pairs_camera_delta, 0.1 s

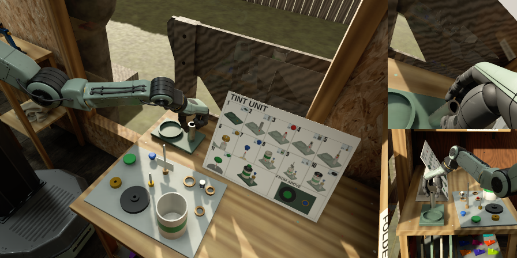R -7 -11 978, -2 70 71, 82 -39 41, 26, tips 19 33 149, 31 78 150, 8 77 150, -13 48 79. Camera 770, 5 -71 -70

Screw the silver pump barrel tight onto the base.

position x=+0 y=-1 z=+1 rotation rx=+0.0 ry=+0.4 rz=+0.4 grip=-4 thumb thumb_x=+0 thumb_y=+0 thumb_z=-1 index index_x=+0 index_y=-4 index_z=+0 middle middle_x=+0 middle_y=-5 middle_z=+0 ring ring_x=+0 ring_y=+0 ring_z=-1
